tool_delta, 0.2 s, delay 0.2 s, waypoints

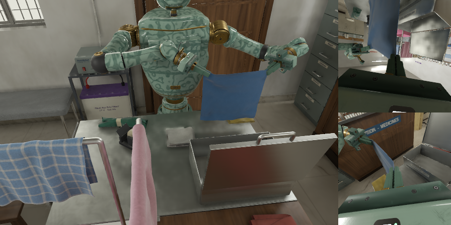R 152 464 912, 84 37 -39, -42 0 -91, 2. L 414 466 918, -78 28 -56, 56 -9 -83, 2. Base. Camera 769, -2 59 81, 100 3 0

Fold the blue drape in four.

R500498502500500500501 L499500501498500500501 B500500500
